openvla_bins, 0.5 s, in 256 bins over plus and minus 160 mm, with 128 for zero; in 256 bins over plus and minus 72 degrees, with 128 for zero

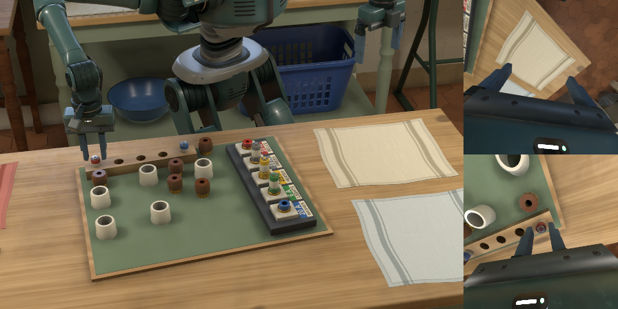R -325 -1 1716, 2 83 56, -100 6 -6, 31. L 349 -248 1727, 2 83 56, 81 -35 48, 110. Base. Camera 1849, -2 -83 -56

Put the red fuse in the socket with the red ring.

128 136 133 128 128 128 24 128 128 128 128 128 128 255 128 128 128
